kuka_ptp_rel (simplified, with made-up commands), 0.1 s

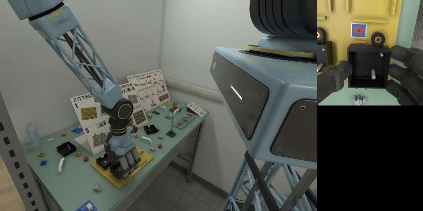R joints -14 76 -24 125 -54 -30 -96, 450 -94 57, -2 0 -100, -90 44 2, 53, tips 0 -40 175, 30 37 178, 0 37 178, -30 36 178. Torso joints 883. Base. Camera 250 362 584, 12 -89 -43, -98 -17 8

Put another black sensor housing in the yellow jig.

PTP_REL {A1 -0.03, A2 0.21, A3 0.02, A4 -0.14, A5 0.13, A6 -0.06, A7 -0.02}
GRIP(38.2)
